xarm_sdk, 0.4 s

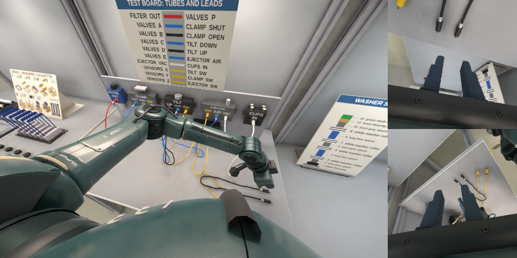R 261 -437 281, 19 34 -92, -88 47 -1, 28. L 380 -198 107, 5 -57 -82, 100 10 0, 28. Base. Head 15 45. Camera 108 21 590, 68 18 -71, 26 -97 0
right.set_servo_cartesian([260.7, -436.7, 281.3, -179.5, 23.0, -118.1])
right.set_gripper_position(219)
left.set_servo_cartesian([380.0, -197.5, 107.2, -179.8, 34.7, 95.7])
left.set_gripper_position(214)
base.move(0.0, 0.0, 0.0)
head.move(15.0, 45.0)

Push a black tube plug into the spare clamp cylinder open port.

right.set_servo_cartesian([260.6, -436.6, 281.2, -179.5, 23.0, -118.1])
left.set_servo_cartesian([381.9, -206.4, 52.9, -180.2, 35.4, 91.7])
base.move(0.1, 0.0, 0.0)
